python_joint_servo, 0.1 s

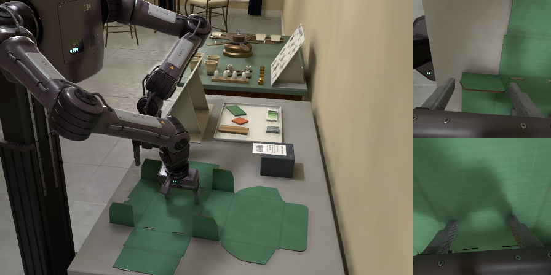R joints 63 19 -103 79 -48 -7 46, 425 28 797, -4 34 -94, -99 -14 0, 84. L joints 71 33 -112 117 -67 -29 89, 285 101 846, 0 0 -100, 99 14 -1, 86. Torso joints 820. Base. Camera 885 -995 1546, -32 84 -44, 93 36 2
right.servo_j([1.108, 0.329, -1.791, 1.377, -0.844, -0.127, 0.809])
right.gripper.move(0.084)
left.servo_j([1.232, 0.577, -1.953, 2.043, -1.172, -0.503, 1.554])
left.gripper.move(0.086)
torso.move(0.820)
base.move(0.000, 0.000, 0.000)

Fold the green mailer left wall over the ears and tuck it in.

right.servo_j([1.091, 0.325, -1.804, 1.366, -0.828, -0.135, 0.800])
right.gripper.move(0.086)
left.servo_j([1.206, 0.571, -1.967, 1.998, -1.135, -0.524, 1.510])
